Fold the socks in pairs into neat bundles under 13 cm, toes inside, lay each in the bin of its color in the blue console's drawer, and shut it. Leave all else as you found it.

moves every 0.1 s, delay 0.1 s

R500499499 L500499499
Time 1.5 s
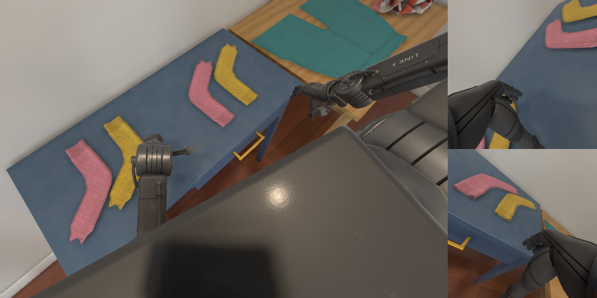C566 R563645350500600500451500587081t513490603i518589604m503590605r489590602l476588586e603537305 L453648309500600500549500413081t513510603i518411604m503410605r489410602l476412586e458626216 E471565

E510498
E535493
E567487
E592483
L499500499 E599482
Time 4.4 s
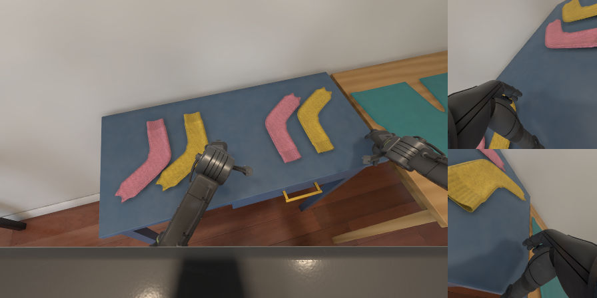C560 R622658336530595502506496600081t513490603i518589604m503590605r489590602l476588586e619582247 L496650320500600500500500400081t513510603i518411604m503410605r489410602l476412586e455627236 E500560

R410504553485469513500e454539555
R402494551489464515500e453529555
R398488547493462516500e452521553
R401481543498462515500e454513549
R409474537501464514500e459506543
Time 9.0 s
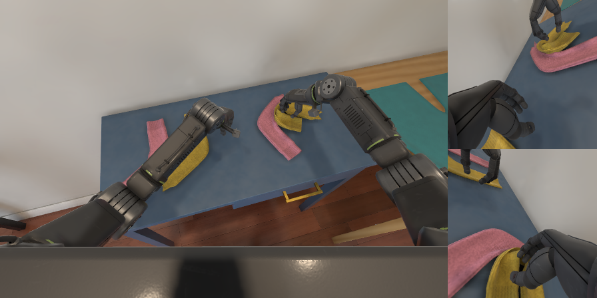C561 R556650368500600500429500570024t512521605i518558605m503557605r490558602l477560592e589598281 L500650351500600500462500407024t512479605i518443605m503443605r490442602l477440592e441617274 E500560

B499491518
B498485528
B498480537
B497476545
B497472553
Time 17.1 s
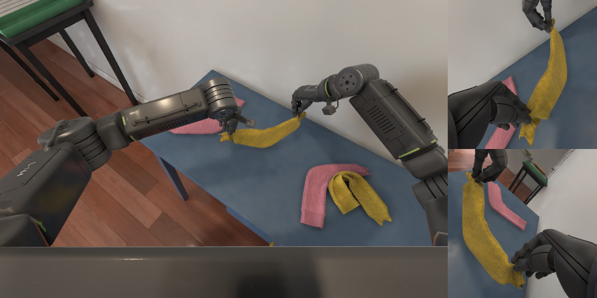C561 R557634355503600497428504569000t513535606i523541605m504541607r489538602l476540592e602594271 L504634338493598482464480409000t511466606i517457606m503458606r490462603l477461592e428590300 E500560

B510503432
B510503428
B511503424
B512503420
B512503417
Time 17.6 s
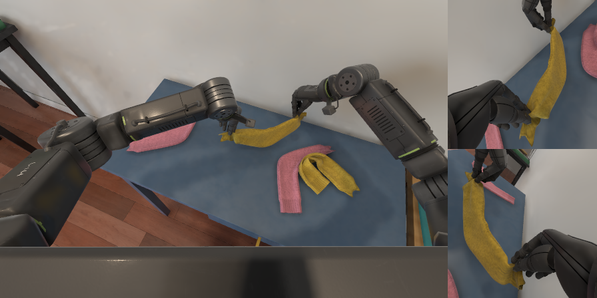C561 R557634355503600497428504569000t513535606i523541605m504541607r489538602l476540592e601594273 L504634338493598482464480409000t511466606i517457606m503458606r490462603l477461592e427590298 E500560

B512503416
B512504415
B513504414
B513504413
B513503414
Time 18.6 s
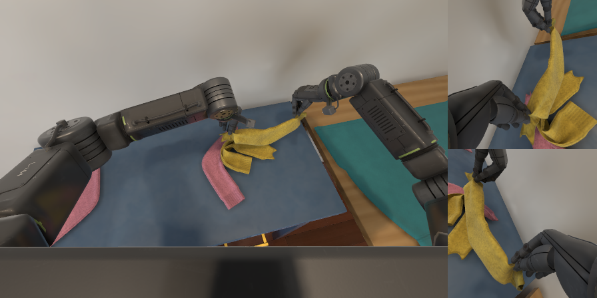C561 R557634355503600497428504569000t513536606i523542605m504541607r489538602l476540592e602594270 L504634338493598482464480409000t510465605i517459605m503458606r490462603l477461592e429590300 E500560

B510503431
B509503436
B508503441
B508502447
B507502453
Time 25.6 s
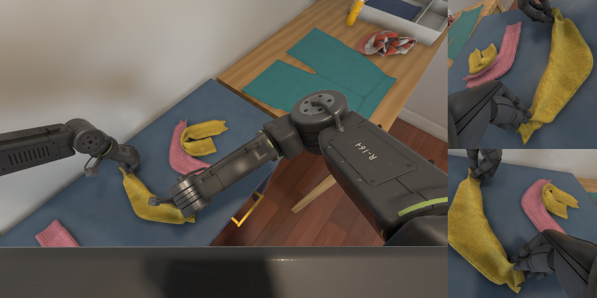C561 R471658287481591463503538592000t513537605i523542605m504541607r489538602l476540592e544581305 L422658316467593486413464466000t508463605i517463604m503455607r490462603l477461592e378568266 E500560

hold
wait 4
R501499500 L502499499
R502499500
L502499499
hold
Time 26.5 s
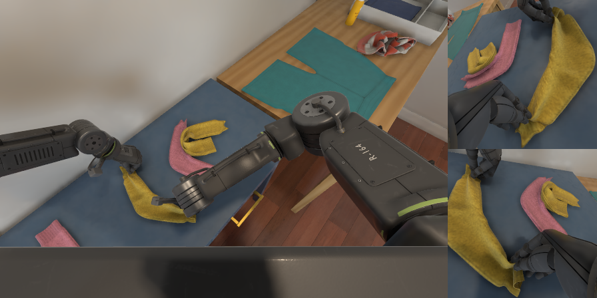C561 R471659287481591463503538593000t513537605i523542605m504541607r489538602l476540592e545582305 L423659316467593486413465466000t508463605i517463604m503455607r490462603l477461592e379569267 E500560

hold
R501499499 L501498499t507478492i499508496
R501498499t501513495i494495498m500498497r499505501l499504500 L501497499t506487495i500501499m500504497r499495500l498494501
R501497499t500496499i495507500m499509498r499515501l498513501 L501496499t505504499i501486503m500493498r499488501l498485501
R501496499t500483499i497515500m500517498r499517501l499521500 L501495499t505516500i501478503m500488498r500481500l499482500
R501489499t500480499i498515499m500516499r500515500l501516500 L501490499t505520500i500480502m500487499r500487500
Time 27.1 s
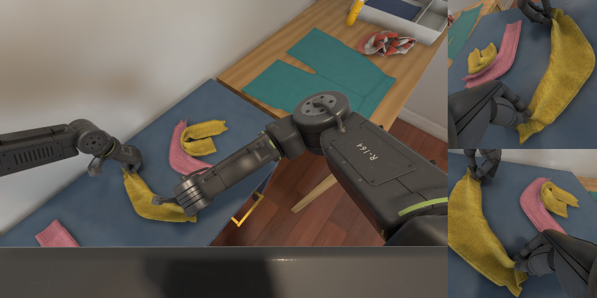C561 R472658287481591463503538593004t513533605i519549606m503550605r488550603l475552593e545581305 L423658316467593486413464466004t511467604i519452606m503449605r489451603l475448593e378569267 E500560

R501482501501499500500t500484499i498513499r501509499l502507499 L502482500i499486499r501492499l501494499
R503475509502496499500t500493500i499505500m500504500r501505499l502503499 L506473502501501498500t500507500i499495499m500496500r501494499l501495499
R504472520504493498500t500498500e505473510 L513468506502502496500t500501500i499499499
R507478537508488497500e507468511 L525469513504504490500r500497500
R509486551511483497500t500501500l500501500e509468510 L537473519506506485500
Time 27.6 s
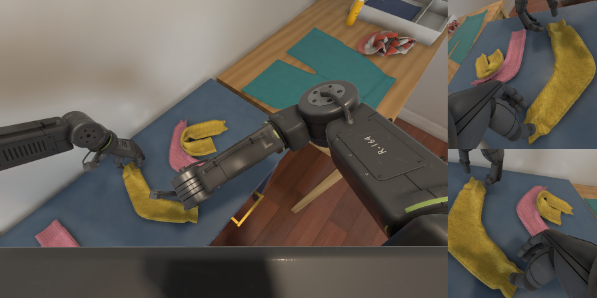C560 R472651291484592465499535594029t513518604i518560606m503560605r489559602l477561592e547577307 L425651317469594488412467466029t513482605i518440605m503440605r490440602l477439592e377567266 E500560

R511493560513480496500e512475507 L545477524507508481500
R512496565514478496500e517486504 L549480527507508480500
R512497566515478497500e522496501 L546482525506508481500
R513497566516478498500e523502499 L539485521505506483500
R513497566516479499500 L527489513504504488500
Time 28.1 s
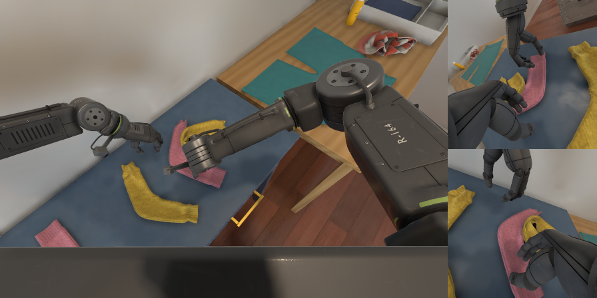C561 R477649317497598480472518594028t513519604i518560606m503560605r489560602l477562592e553568309 L444642328494600498403494475028t513481605i517440605m503440605r490440602l477439592e381568271 E500560

R514498565516479499500 L515494507
R512499558515481500500e516502498
R511499550513484500500e515505497
R508499533509490501500
R505499518
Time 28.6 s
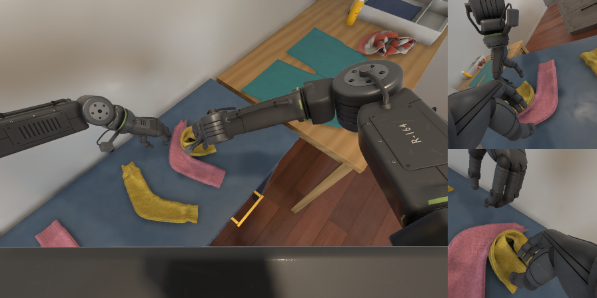C561 R481648340500600498450502587028t513519604i518560606m503560605r489560602l477562592e559569309 L447641330500600500403500476028t513481605i517440605m503440605r490440602l477439592e382570273 E500560

hold
hold
hold
hold
R501508500t500501500i500498500r500498500l500498500
R500516501t500507499i500495499m500498500
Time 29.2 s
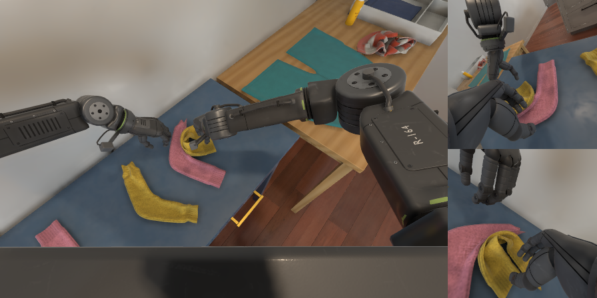C561 R481649342500600500449500586028t513519604i518559606m503560605r489559602l477561592e560570308 L447641330500600500403500476028t513481605i517440605m503440605r490440602l477439592e382570273 E500560

R499524502t500501500i500498500m500499500
R499527502t500507499i500496499m500497500
R499526501501499500500t500498501i500501500m500499500
R500522500
R501518499
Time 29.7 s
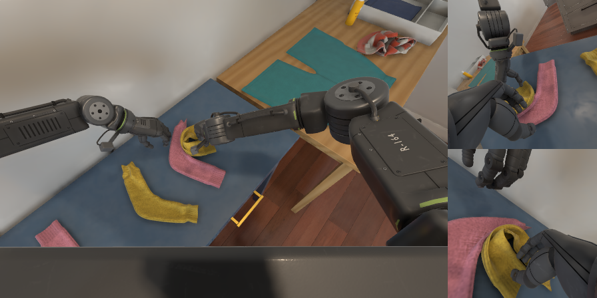C561 R481658343500600500449500586022t513522604i518557605m503558605r489558602l477560592e557577306 L447641330500600500403500476028t513481605i517440605m503440605r490440602l477439592e382570273 E500560

R501513499e494507498
R501509499
hold
hold
hold
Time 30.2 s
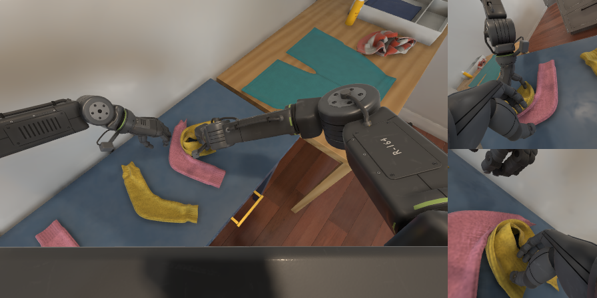C561 R481662343500600501448499586024t512521605i518557605m503558605r489558602l477560592e556578306 L447641330500600501403500476028t513481605i517440605m503440605r490440602l477439592e381570273 E500560

R502502499t500504500i500498500m500497500r500498500l500497500
R503502498t500506500i500496500m500495500r500496500l500495500
R504502498r500496500l500495500
Rt500506499i500496500m500495500r500496500l500495500
Rt500506499i500496500m500495500r500496500l500495500
R502502499t500505500i500496500m500495500r500496500l500495500
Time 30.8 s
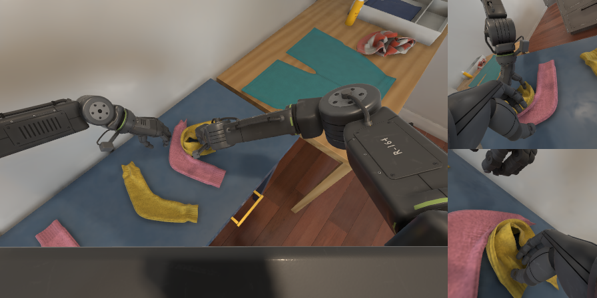C560 R481662343500600500448500586014t513526605i518553605m503552605r489553602l477553592e556578306 L447641330500600501403500476028t513481605i517440605m503440605r490440602l477439592e382570273 E500560

Rt500504500i500496500m500495500r500496500l500495500
R502502498t500504500i500496500m500495500r500496500l500495500
Rt500505500i500496500m500495500r500495500l500495500
R503501498500501500500t500505500i500495500m500495500r500495500l500494500
R505496498500502500500t500506500i500495500m500495500r500495500l500494500
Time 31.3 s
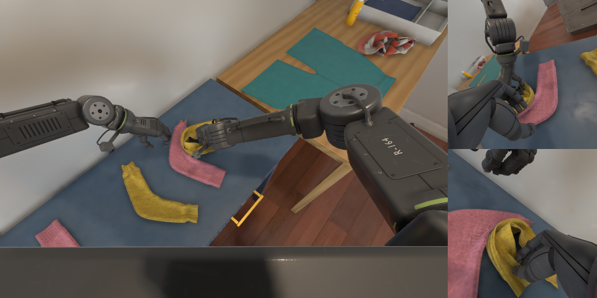C560 R481662343500600501448499586002t513531605i518547605m503545605r489546602l477545592e557578306 L447641330500600501403500476028t513481605i517440605m503440605r490440602l477439592e382570273 E500560

R509491496500504500500t500507500i500495500m500494500r500495500
R515485493500508500500t500508499i500494499r500495500
R522481490500513500500t500506498m501496498r500496500
R529479486500518500500t500515496i499492497m501494497
R535480483500522500500t501523493i498489496m501492496e528494497
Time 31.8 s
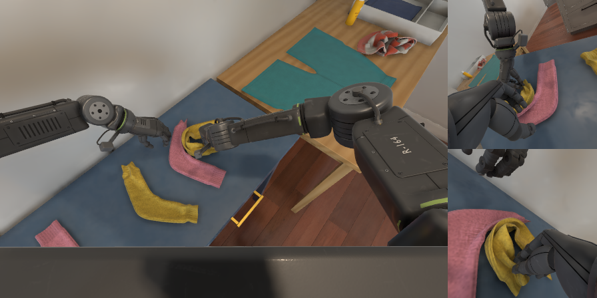C561 R485658341500600500455500589000t513532606i519544606m503542607r489539602l477540592e561577306 L448641330500600500403500476028t513481605i517440605m503440605r490440602l477439592e382570272 E500560

R540482481500525500500t502527490i498487495m501491496e529496495
R544485480500527500500t502526490e530498493
R547488479500529500500e530501491
R548491478499530500500e528502490
R547494478499529500500e522497493
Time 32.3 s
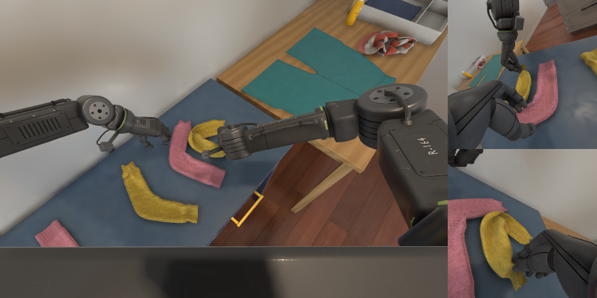C561 R500652334500600501485499599000t514534606i520543606m504541607r489538602l477540592e573576304 L447641330500600500403500476028t513481605i517440605m503440605r490440602l477439592e381570273 E500560

R544498479499527499500e516491497
R538502482500524499500e510489500
R533506484500521499500e503487503
R525510488500516499500e499489504
R518512491500511500500e497494503
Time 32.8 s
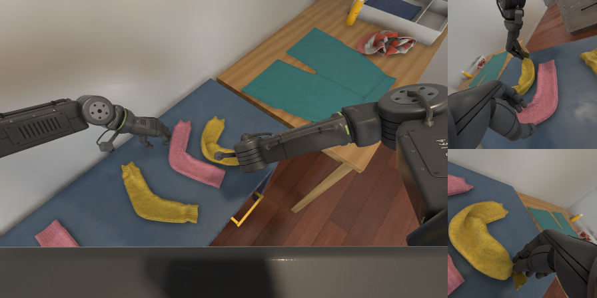C561 R517652326499600500523500597000t514534606i520543606m504541607r489538602l477540592e579573302 L447641330500600500403500476028t513481605i517440605m503440605r490440602l477439592e381570273 E500560

R511509495
hold
hold
hold
R501500499
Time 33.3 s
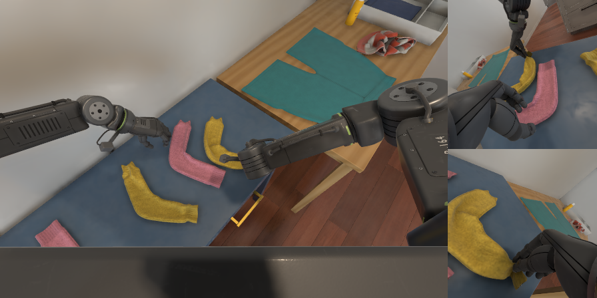C561 R520654325499600500530500596000t514534606i520543606m504541607r489538602l477540592e579572303 L447641330500600500403500476028t513481605i517440605m503440605r490440602l477439592e381570273 E500560

hold
L502499500t500498500i500502500m500502500r500502500l500502500
L509501505500497500500t500495499m500501500
L517504511500493500500t500498500m500502500
L527508518500489500500t500495499i500502500r500501500
L534510523500486501500t500501500i501500500
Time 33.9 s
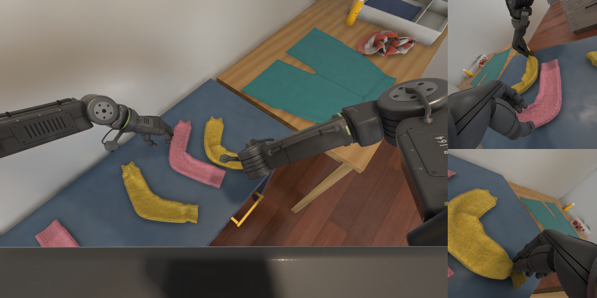C561 R520654325500600500530500596000t514534606i520543606m504541607r489538602l477540592e579572303 L451642333500600500404500471023t513477604i517442605m503442605r490442602l477440592e384571276 E500560

L539511526500484500500
L540511527500483500500
L541511528501483500500
L541511528501483500500e534511529
L541511528501483500500i499500500e536512528
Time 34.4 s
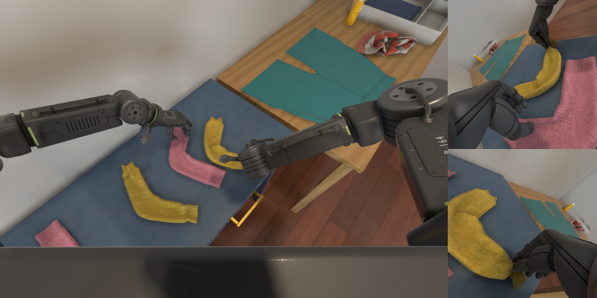C561 R520654325500600500530500596000t514534606i520543606m504541607r489538602l477540592e579572303 L466647343500600499413499451024t513478604i518442605m503442605r490442602l477440592e395575287 E500560

L541512528501482500500e539514526
L541511529501482500500
L541511529501482500500
L541511528501482500500
L541512528501483500500
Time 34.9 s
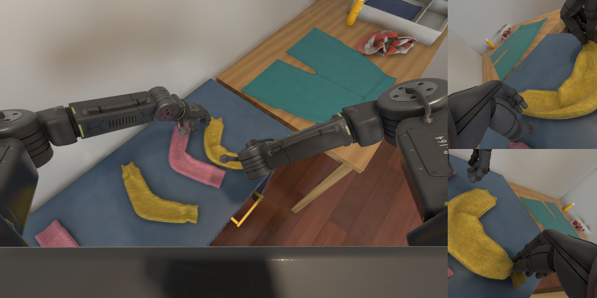C561 R520655325499600500530500596000t514534606i520543606m504541607r489538602l477540592e579572303 L481652355500600499427499432024t513479604i517442605m503442605r490442602l477440592e410581295 E500560

L539513527501483500500
L536515525501485500500
L526517517501488500500
L516519510
L507519503
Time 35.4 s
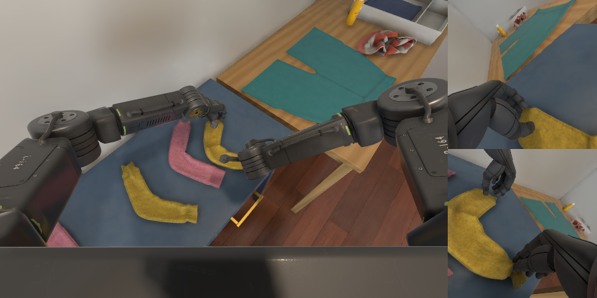C561 R520655325499600500530500596000t514534606i520543606m504541607r489538602l477540592e578572302 L493658364500600500440499420024t513479604i517442605m503442605r490442602l477440592e426587299 E500560

L502516501
L500510499
L500506499
L500502499500500500500
hold
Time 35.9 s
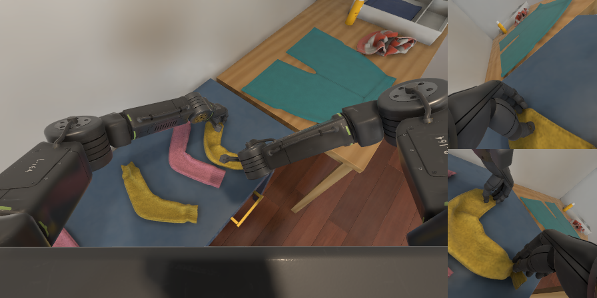C561 R520655325499600500530500596000t514534606i520543606m504541607r489538602l477540592e579572303 L494662364500600500441500419024t513479604i517442605m503443605r490442602l477440592e429590299 E500560

hold
hold
L500501498t500498500i500502500m500502500r500503500l500503500
L501501497t500496500i500504500m500504500r500505500l500505500
L501501496m500504500l500505500
Lt500496500i500504500m500504500r500505500l501505500
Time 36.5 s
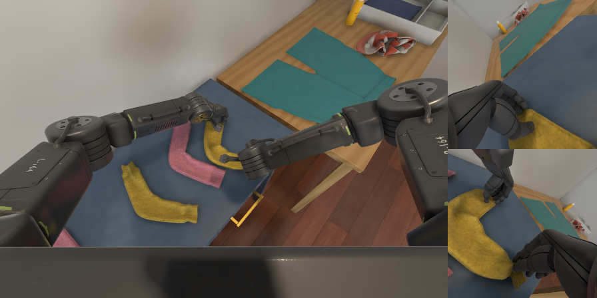C561 R520655325499600500530500596000t514534606i520543606m504541607r489538602l477540592e579572303 L495662364500600500441500419020t512477604i517445605m503446605r490445602l476444592e429590299 E500560

Lt500496500i500504500m500504500r500505500l501505500
L500501498i500504500m500504500r500505500l500505500
L500501498t501496500i500504500m500504500r500505500l500505500
Lt501496500i500505500m500504500r500505500l500505500
L500501498t501495500i500505500m500504500r500505500l500505500
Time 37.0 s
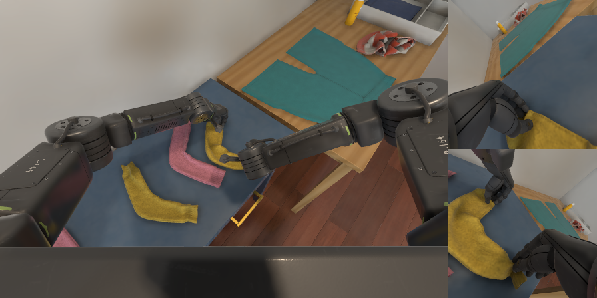C561 R520655325499600500530500596000t514534606i520543606m504541607r489538602l477540592e579572303 L495662364500600500441500419009t512473604i517451605m503452605r489454602l477452592e429590299 E500560

R500499499 L500501498t501495500i500505500m500504500r500505500l500505500
R499496498499501500500e497495503 L499497498500499500500t501495500i500505500m500504500r500505500l500505500
R499491497e495488505 L498491499t501494500i500506499m500505500r500505500l500505500e496494503
R498484495e492477509 L497480501500497500500t501494500i500506499m500505500
R498476493499501500500e489467511 L495469502500497500500t500493500i500506498m500505500
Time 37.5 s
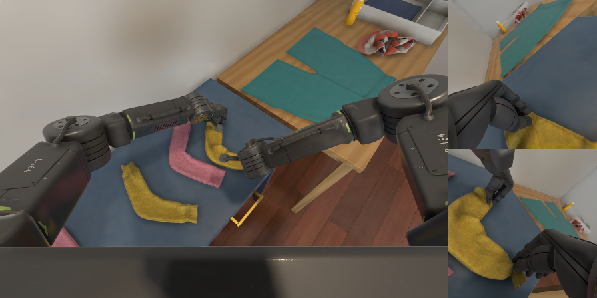C561 R520653324499600500530501595000t514534606i520543606m504541607r489538602l477540592e578571303 L494660364500600500442500419000t512469605i517457606m503457605r489460602l476459592e428589299 E500560

R497469491499502500500e487459512 L493459503499495500500t500491499
R497464489499503499500e486456511 L491452504499495500500t501490497i500504499
R497462488498503499500e487454509 L491449505499494501500t502483494i499507497m501505497
R497461488e489455505 L491448505499494501500t503477491i499511496m501507496e491486505
R498463489498502500500e491458503 L492450505499494501500t503476490i498512495e490477506
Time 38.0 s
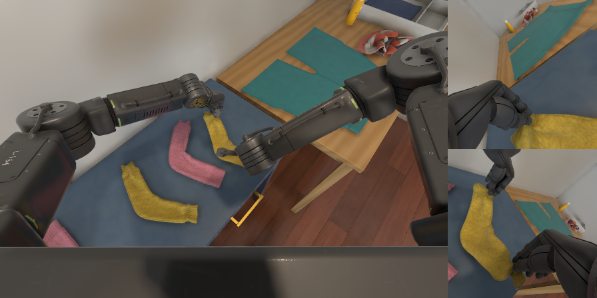C561 R519639321499600498533502594000t513534606i520543606m504541607r489538602l477540592e573553308 L492642366499600499448498415000t512467606i518458606m502459606r489462602l476460592e422581301 E500560

R498467490498502500500e493464501 L493456504499495500500e491477505
R499477493 L495469502t503476491i498512495m502508496
L497483501500498500500
hold
L500497499
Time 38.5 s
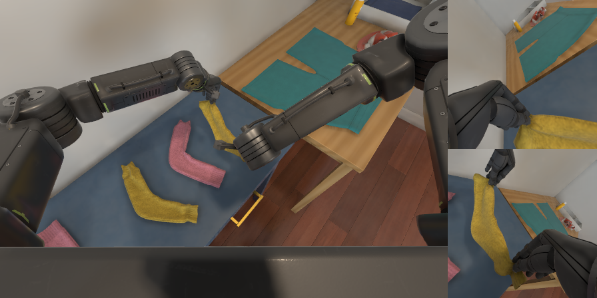C561 R518631318499600497535504594000t513535606i520543606m504541607r489538602l477540592e572544308 L490631367499600498452498412000t510466606i514458605m502458607r489462602l476460592e419575302 E500560

R500499499
hold
hold
hold
R499499499
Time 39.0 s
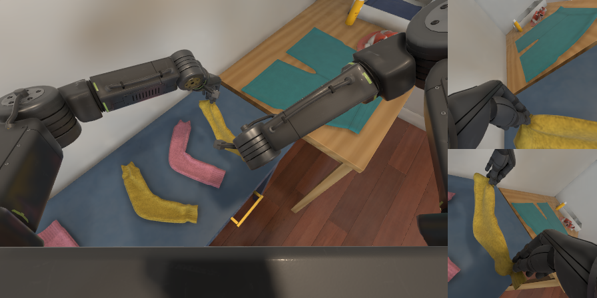C561 R518631318499600496535504594000t513535606i520543606m504541607r489538602l477540592e571543308 L490631367499600498452498412000t510466606i514457605m502457607r489462602l476460592e419575302 E500560

L499500499
hold
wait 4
B500500501
B499499507
B498497518
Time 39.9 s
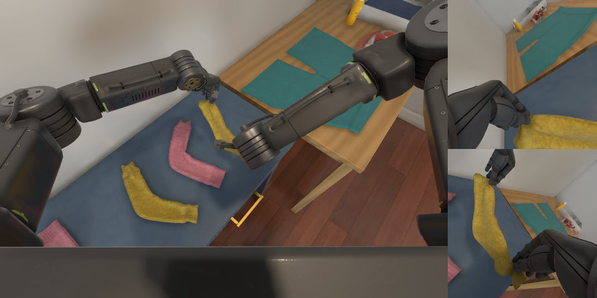C561 R518631318499600496535504594000t513535606i520543606m504541607r489538602l477540592e571543308 L489631367499600498452498412000t510466606i514457605m502457607r489462602l476460592e419575302 E500560

B496496531
B494494542
B493493552
B493491561
B492490569
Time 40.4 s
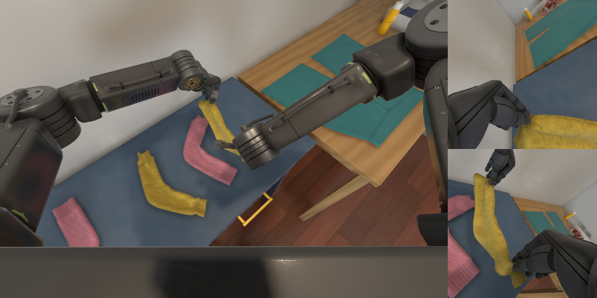C561 R518631318499600496535504594000t513535606i520543606m504541607r489538602l477540592e571543308 L489631367499600498452498412000t510466606i514458605m502457607r489462602l476460592e419575302 E500560

B491489575
B490489578
B490489580
B490489579
Rt502525490 B491489577
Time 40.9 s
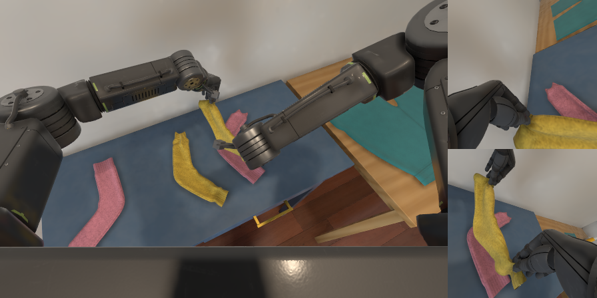C561 R518631318499600496535504594000t513535606i520543606m504541607r489538602l477540592e571543308 L489631367499600498452498412000t510466606i514458605m502457607r489462602l476460592e419575302 E500560

R500500499 B491490573
B492491567
B492492558
B494493549
B495494539
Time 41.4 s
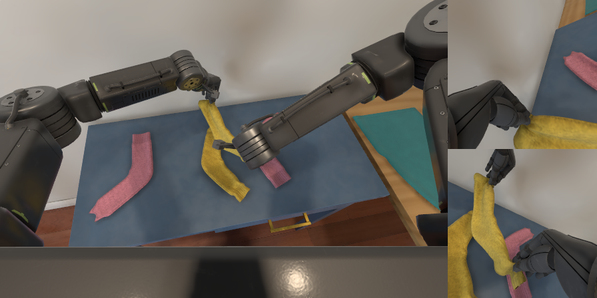C561 R518631318499600496535504594000t513535606i520543606m504542607r489538602l477540592e571544308 L489631367499600498452498412000t510466606i515458605m502457607r489462602l476460592e419575302 E500560

B497496527
B498498514
hold
hold
hold
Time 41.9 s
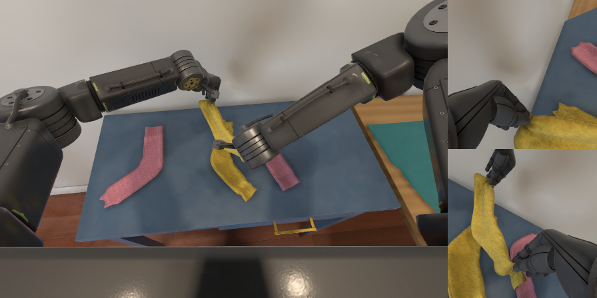C561 R518631318499600496535504594000t513535606i520543606m504542607r489538602l477540592e571544308 L489631367499600498452498412000t510466606i515458605m502457607r489462602l476460592e419575302 E500560

hold
hold
hold
R493499492497503502500e492495502 L499499495500502499500
R485500484494507504500e482491504 L498500490500505499500
R473503474490512508500e468491505 L496503482500508498500
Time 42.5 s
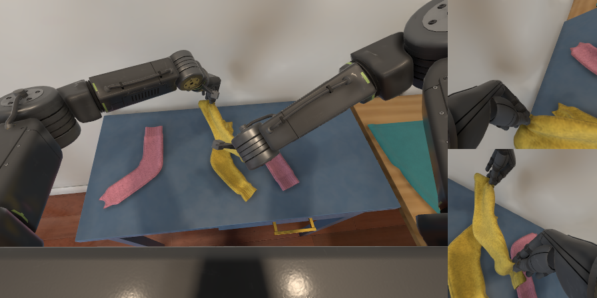C561 R516631316497600494537507593000t513535606i520543606m504542607r489538602l477540592e569543308 L489631366499600498450498413000t510466606i515458605m502457607r489462602l476460592e417575302 E500560

R464507466487516510500e467501506 L494507476500511497500
R460512464486518512500e472514506 L493511474500511497500
R463517466487517511500e477525505 L494515476500511497500
R470521474490514510500e484528504 L497520484499509498500
R479525483492511508500e491530502 L502524493499507498500e499506496
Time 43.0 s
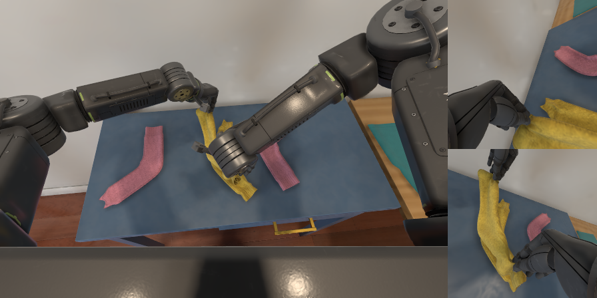C561 R503635305483597481552525582000t513535606i520543606m504542607r489538602l477540592e560545310 L488635358502600498440500420000t510466606i515458605m502457607r489462602l476460592e412577299 E500560

R497528494495507506500e506531499 L514527506e520513504
R515531503 L526531514e536517509
R530533508 L536533518500501500500
R537534508 L539534515
R537535504 L535534506
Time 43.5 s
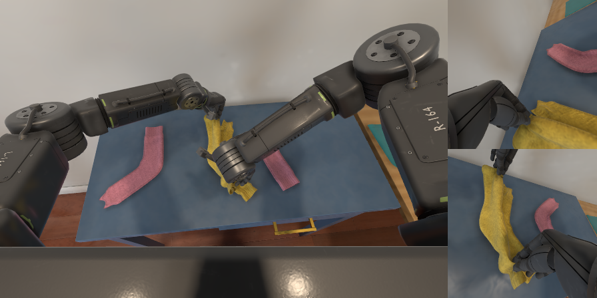C561 R506648304475594477556533576000t513535606i520543606m504542607r489538602l477540592e564557310 L496648362504600497436500423000t510466606i515458605m502457607r489462602l476460592e423583300 E500560

R533533500e527524491 L529532497
R525529496e524527490 L519528489
R518523494e518524491 L512522486
R511515494 L506515488
hold
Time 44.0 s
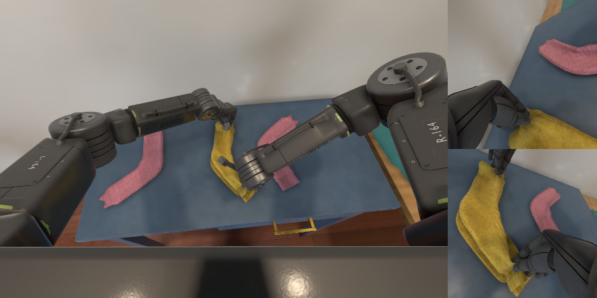C561 R515659304475594477556533576000t513535606i520543606m504542607r489538602l477540592e572566306 L504658360503600497436500423000t510466606i515458605m502457607r489462602l476460592e431589300 E500560

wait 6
L499499499
hold
hold
hold
hold
hold
R500498499t502524491 L499498499t505477491l500499500
R500497499t501514495i497494498m499498497r500506501l499505501 L499497499t504487495i502506498m501501497r499493501l498494501
